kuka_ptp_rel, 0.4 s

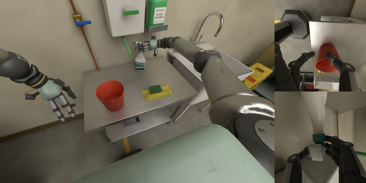R joints 82 39 -91 36 -13 50 -16, 856 -319 246, 64 72 -27, -75 67 1, 19, tips 0 -19 144, 23 20 147, 0 18 146, -23 19 146. L joints 119 52 -107 116 -72 25 -23, 478 188 231, -1 -27 -96, 100 -2 0, 29, tips 0 24 145, 23 -103 129, 0 -23 147, -23 -102 130. Torso joints 711. Camera 127 -26 631, 58 -21 -79, -34 -94 0

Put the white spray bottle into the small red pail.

R: PTP_REL {A1 -0.43, A2 15.49, A3 3.38, A4 25.84, A5 -2.24, A6 -9.50, A7 -0.18}
R: GRIP(4.3)
L: PTP_REL {A1 0.10, A2 0.28, A3 0.05, A4 0.35, A5 -0.04, A6 -0.05, A7 0.10}
